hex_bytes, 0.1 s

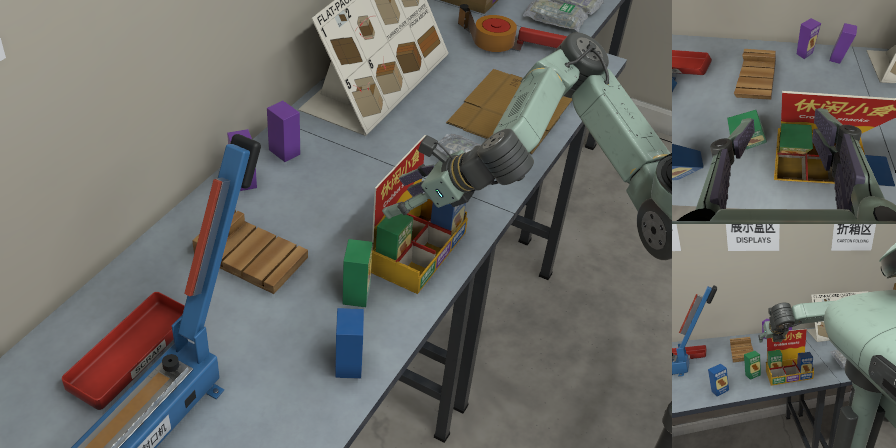R 131 1085 1252, -62 69 38, 49 -3 87, 72. Base. Camera 2098, 1 68 74, 100 -1 0

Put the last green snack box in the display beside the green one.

7DA7597F783B7557B058E800800800
